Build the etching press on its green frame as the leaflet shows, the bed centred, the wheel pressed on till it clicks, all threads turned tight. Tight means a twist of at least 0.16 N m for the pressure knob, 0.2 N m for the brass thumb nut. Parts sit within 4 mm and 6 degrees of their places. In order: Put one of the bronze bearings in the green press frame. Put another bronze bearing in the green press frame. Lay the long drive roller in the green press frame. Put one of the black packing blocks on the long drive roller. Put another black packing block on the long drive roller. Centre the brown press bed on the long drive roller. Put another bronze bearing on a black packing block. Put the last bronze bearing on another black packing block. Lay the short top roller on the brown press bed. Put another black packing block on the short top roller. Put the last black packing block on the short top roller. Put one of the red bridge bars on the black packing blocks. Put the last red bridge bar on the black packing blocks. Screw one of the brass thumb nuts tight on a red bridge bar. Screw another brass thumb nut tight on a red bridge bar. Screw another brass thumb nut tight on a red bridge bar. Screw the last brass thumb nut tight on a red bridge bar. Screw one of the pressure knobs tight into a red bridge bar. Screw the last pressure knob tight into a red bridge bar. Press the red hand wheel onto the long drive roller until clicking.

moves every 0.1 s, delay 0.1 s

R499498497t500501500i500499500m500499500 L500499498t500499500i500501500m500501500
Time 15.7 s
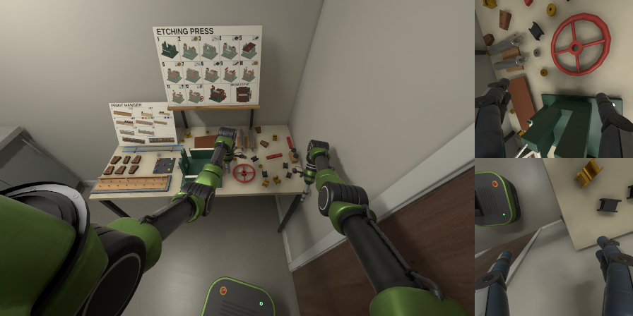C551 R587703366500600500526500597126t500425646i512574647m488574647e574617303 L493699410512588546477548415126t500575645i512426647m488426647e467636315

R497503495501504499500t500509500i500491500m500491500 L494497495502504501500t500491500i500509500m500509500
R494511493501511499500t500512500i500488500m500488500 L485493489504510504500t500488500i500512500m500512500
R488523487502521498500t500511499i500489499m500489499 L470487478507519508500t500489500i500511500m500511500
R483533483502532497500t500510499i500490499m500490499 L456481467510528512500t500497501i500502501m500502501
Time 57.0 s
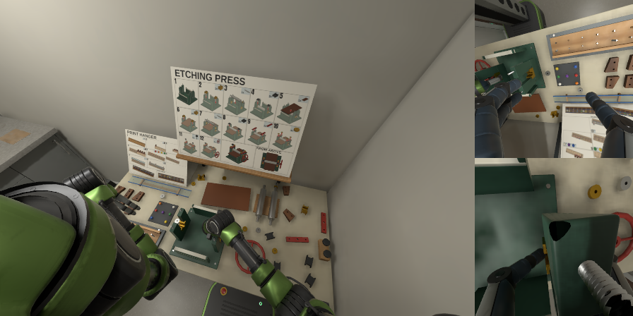C550 R479725311516599498595484474023t500479644i512520646m488520646e543658242 L387672328525597501417521551099t500559645i512443647m488443647e440660266

hold
R501500499500501500500t500514495i500488496m500487496
R501498499t500505499i500496499m500496499
R501489498t500499500i500501500m500501500
R500475498t500498500i500502500m500502500
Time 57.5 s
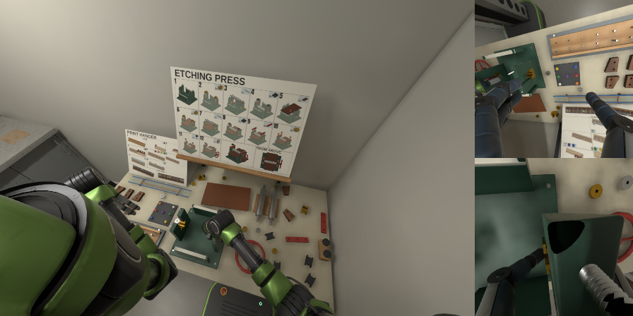C550 R479725311516599498595484474024t500479644i512520646m488520646e543658242 L387672328525597501417521551099t500559645i512443647m488443647e440660266

R500457499t500497500i500503500m500503500
R501444499t500496500i500504500m500504500
R502441500t500490500i500511500m500511500
R502446502500500500500t500491501i500510500m500510500
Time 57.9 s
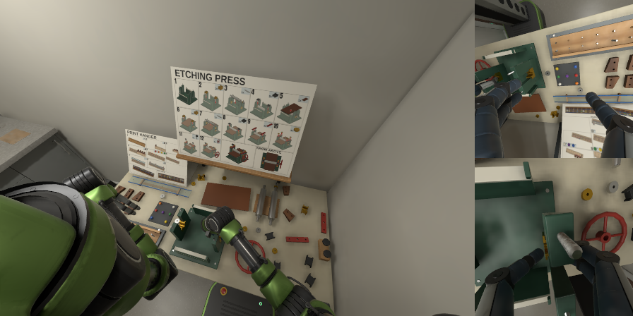C550 R479714311516599498595484473031t500475644i512523646m488523646e544659242 L387672328525597501417521551099t500559645i512443647m488443647e440660266

R505457510501500501500t500493501
R509468520502500502500t500496501
R518479532503501504500i500502500
R528489540504502506500m500501500
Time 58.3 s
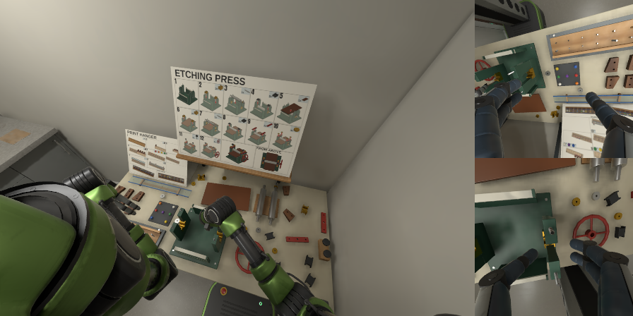C550 R480699314514599499595486473050t500466645i512533646m488533646e543658244 L387672328525597501417521551099t500559645i512443647m488443647e440660266

R542500542505502507500
R554509540505501507500
R564518534505500507500
R569524529506500507500
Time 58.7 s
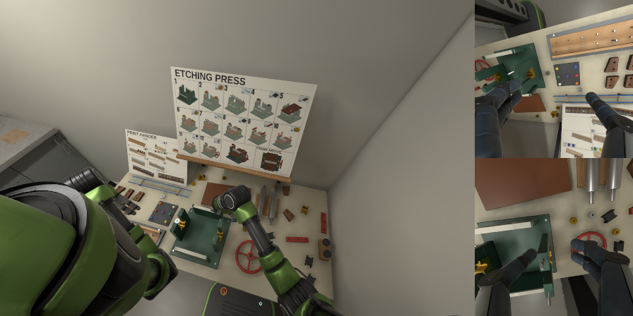C550 R491697327507600503596494471051t500465646i512534646m488534646e546658246 L387672328525597501417521551099t500559645i512443647m488443647e440660266

R571528526506500507500
R572531524506500507500
R572531523505500507500
R572532522505500506500
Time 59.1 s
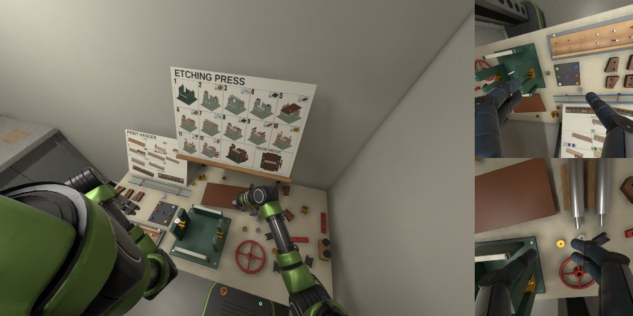C550 R513706337499600509596504471052t500465646i512534646m488534646e553659244 L387672328525597501417521551099t500559645i512443647m488443647e439660266

R571532522505500506500
R570532522505500505500
R563528525503499504500
R554523528501499501500
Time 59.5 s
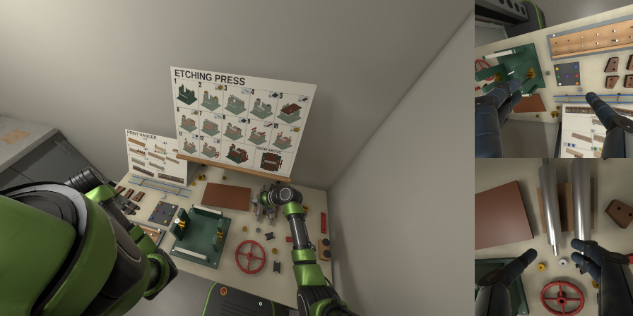C550 R536717345491599514595512472052t500465646i512534646m488534646e558659246 L387672328525597501417521551099t500559645i512443647m488443647e439660266

R538518526499499499500
R524515520
R512510511
hold
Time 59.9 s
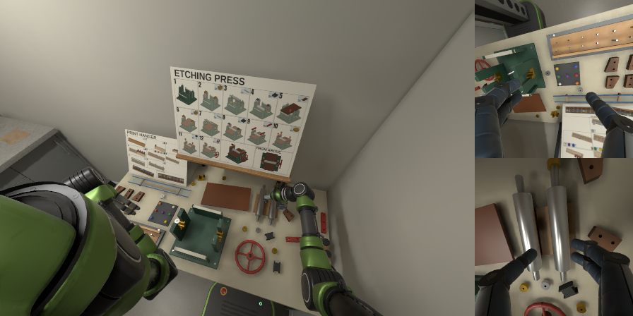C550 R550724354490598514595514473052t500465646i512534646m488534646e562656256 L387672328525597501417521551099t500559645i512443647m488443647e439660266

R502501499500500499500
hold
hold
hold
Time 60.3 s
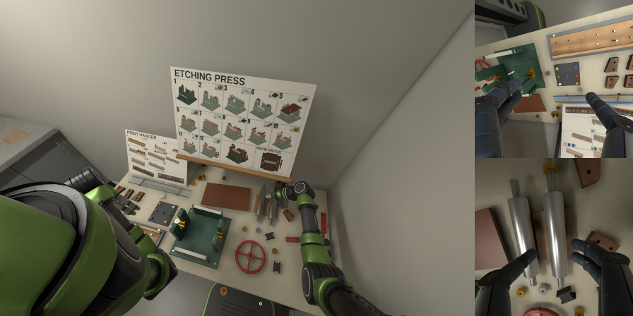C550 R552725355491599514595512473052t500465646i512534646m488534646e562655258 L387672328525597501417521551099t500559645i512443647m488443647e439660266

hold
hold
R503506507495499502500
R505514512491498503500
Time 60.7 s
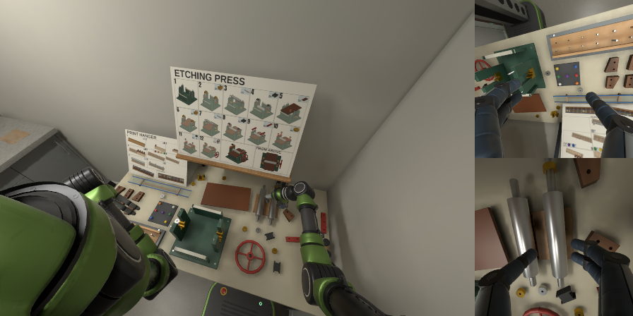C550 R552725355491599514596512473052t500465646i512534646m488534646e562655258 L387672328525597501417521551099t500559645i512443647m488443647e439660266

R505521513490498503500
R504526509
R502526503
R501523500499500500500
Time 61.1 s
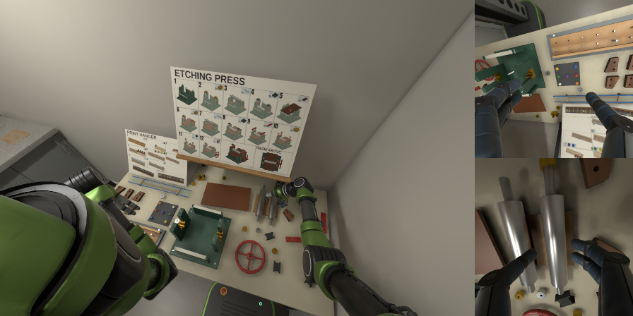C550 R553732358488599504596512474052t500465646i512534646m488534646e564649270 L387672328525597501417521551099t500559645i512443647m488443647e439660266

R501515498
hold
hold
hold
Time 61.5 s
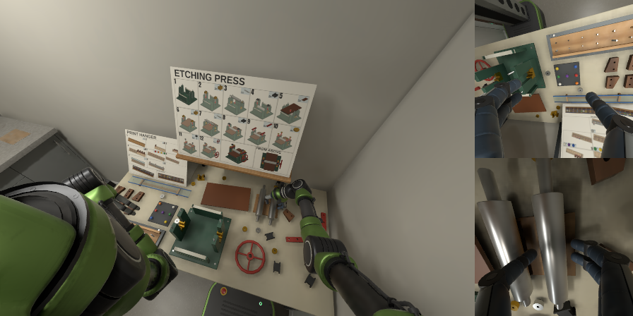C550 R553738359488599503596512474052t500465646i512534646m488534646e565647275 L387672327525597501417521551099t500559645i512443647m488443647e439660266

R500500499
hold
Rt500509500i500492500m500492500
Rt500512500i500488500m500488500
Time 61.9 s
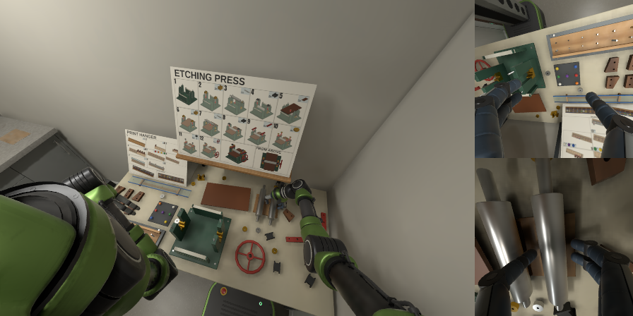C550 R553738359488599503596512474052t500465646i512534646m488534646e565647275 L387672328525597501417521551099t500559645i512443647m488443647e439660266

Rt500511500i500489500m500489500
Rt500508498i500494499m500494499
R501499499t500519492i500488496m500487496
Rt500530485i500479492m500478491
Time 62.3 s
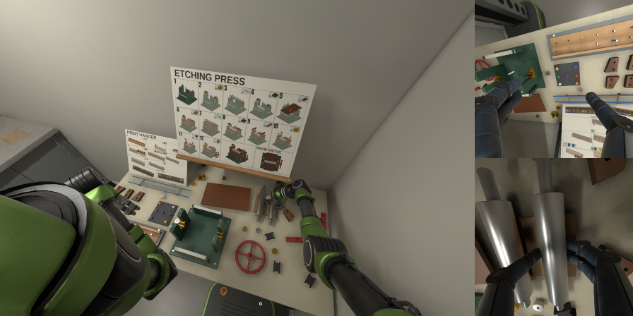C550 R553738359488599503596512474034t500474646i512525647m488525647e565647275 L387672328525597501417521551099t500559645i512443647m488443647e439660266

Rt500531484i500477491m500476490
Rt500533484i500474490m500474490
R502493498t500532485
R501486498501499500500
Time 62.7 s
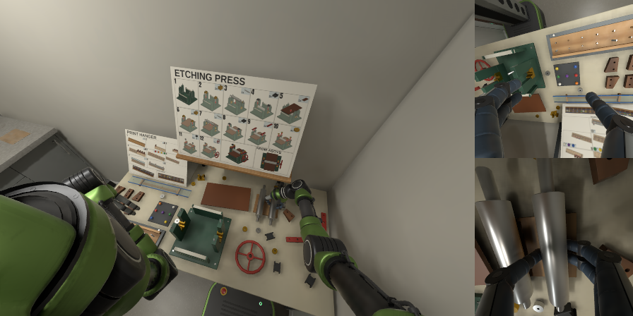C551 R553738358488599503596512474030t500477644i512524646m488524646e565647275 L387672327525597501417521551099t500559645i512443647m488443647e439660266

R500478495503495501500
R497472491506489501500
R493470484511480502500t500531485i500473489m500472489
R489473477515471501500
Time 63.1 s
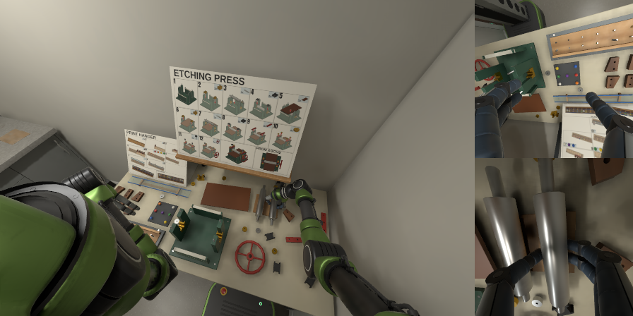C551 R552735357488599505597513478031t500477644i512525646m488525646e564649270 L386672327525597501417521551099t500559645i512443647m488443647e439660265

R487470472518464500500
R486473471520461499500
R485477472521459498500
R484482474520459496500
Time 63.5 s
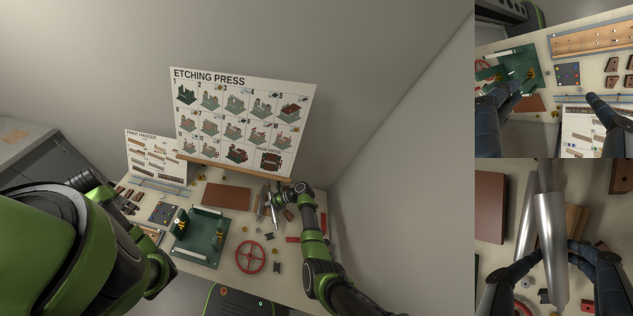C551 R549727350484597518598514516031t500477644i512525646m488525647e563655259 L387672327525597501417521551099t500559645i512443647m488443647e439660265

R483484477520458494500
R482485479520459493500
R482486481519459491500
R480486483519459490500
